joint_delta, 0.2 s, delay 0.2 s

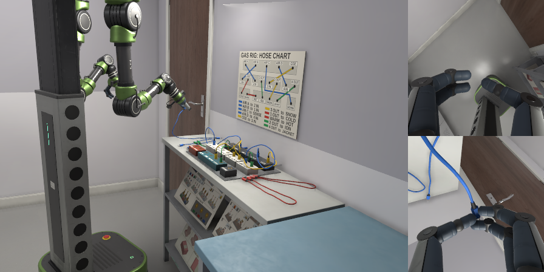R joints -22 -4 115 -35 -81 -43, 579 -89 1044, 78 29 -55, -2 90 43, 0, tips 0 -8 129, 12 12 132, -12 -2 128. L joints 26 -14 141 27 -109 100, 358 341 1059, 11 33 -94, 48 -84 -24, 16, tips 0 17 130, 12 -16 131, -12 -16 130. Torso joints 744. Base. Camera -699 -1442 1334, 71 66 -24, 69 -72 3

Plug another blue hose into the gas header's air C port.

R492607305455422529500t500510494i500489494m500496497 L501499501500500500501t500500500i500501500m500501500 B500500500
